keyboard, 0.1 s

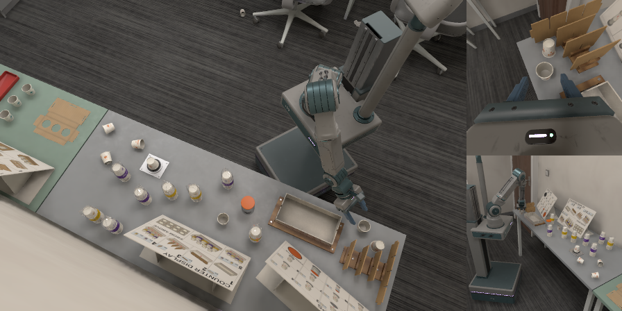R 440 1350 334, 51 70 -50, -71 1 -71, 67. Base. Camera 1443, -4 91 41, 100 4 0

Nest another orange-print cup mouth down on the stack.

> d1 f1 s1
